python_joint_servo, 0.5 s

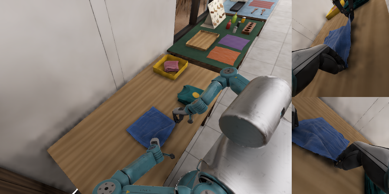R joints 84 42 -99 132 34 -78 94, 419 -96 862, -5 10 -99, 99 11 -4, 0, tips 16 39 125, 22 53 126, 4 50 126. L joints 98 48 -125 131 26 -46 75, 393 130 816, -3 0 -100, -80 60 2, 0, tips 15 -41 124, 21 -54 125, 4 -54 124. Torso joints 267. Base. Camera 134 378 1719, 52 -42 -75, -69 -72 -7
right.servo_j([1.474, 0.724, -1.727, 2.307, 0.591, -1.360, 1.641])
right.gripper.move(0.000)
right.move_thumb(0.016, 0.039, 0.125)
right.move_index(0.022, 0.053, 0.126)
right.move_middle(0.004, 0.050, 0.126)
left.servo_j([1.718, 0.845, -2.185, 2.289, 0.455, -0.811, 1.307])
left.gripper.move(0.000)
left.move_thumb(0.015, -0.041, 0.124)
left.move_index(0.021, -0.054, 0.125)
left.move_middle(0.004, -0.054, 0.124)
torso.move(0.267)
base.move(0.000, 0.000, 0.000)

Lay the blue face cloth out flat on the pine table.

right.servo_j([1.413, 0.757, -1.780, 2.362, 0.467, -1.293, 1.629])
right.move_thumb(0.016, 0.054, 0.120)
right.move_index(0.020, 0.042, 0.123)
right.move_middle(0.005, 0.046, 0.124)
left.servo_j([1.718, 0.963, -2.181, 2.292, 0.574, -0.685, 1.058])
left.move_thumb(0.015, -0.040, 0.124)
left.move_index(0.021, -0.055, 0.125)
torso.move(0.265)
